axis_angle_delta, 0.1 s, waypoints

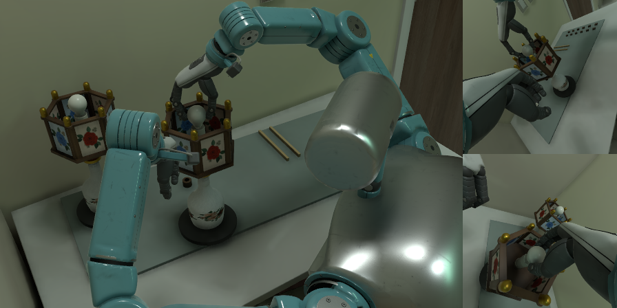R 560 -54 345, -2 -1 -100, 94 33 -2, 35, tips 14 23 124, 24 72 125, 7 73 125. L 498 140 313, 0 0 -100, -50 87 0, 24, tips 15 -27 124, 24 -66 125, 6 -66 125. Base. Camera 2 682 927, 43 -67 -60, -86 -51 -5

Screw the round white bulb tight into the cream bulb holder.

right position: 0.0 0.1 0.0; rotation: 0.01 0.00 -1.00 37.5; gripper: 2.1; thumb: 0.2 1.2 -0.3; index: 0.0 -0.5 -0.1; middle: 0.0 -0.6 -0.2
left position: 0.1 0.1 0.0; gripper: 2.4; thumb: 0.0 0.1 0.0; index: 0.0 -0.1 0.0; middle: 0.0 -0.1 0.0
base: 0.0 0.0 0.0
